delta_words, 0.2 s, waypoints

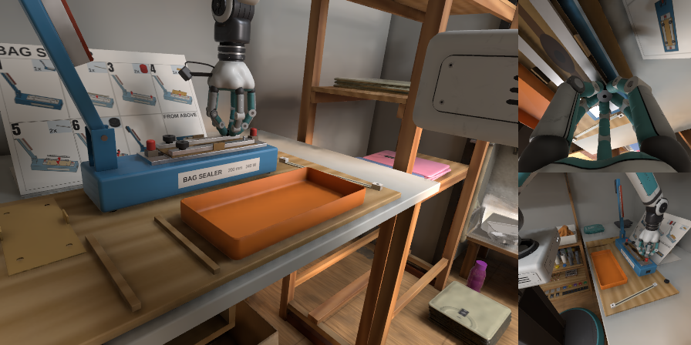R -59 154 724, 0 100 0, 69 0 73, 18, tips 0 -17 145, 17 -5 145, 10 14 145, -10 13 145, -16 -5 145. Base. Camera 264, 2 33 94, 100 -6 0

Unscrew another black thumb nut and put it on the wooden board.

R up 1 ccw 27 close 15t500512493i483504490m490486490r511487491l517506490 B500500500
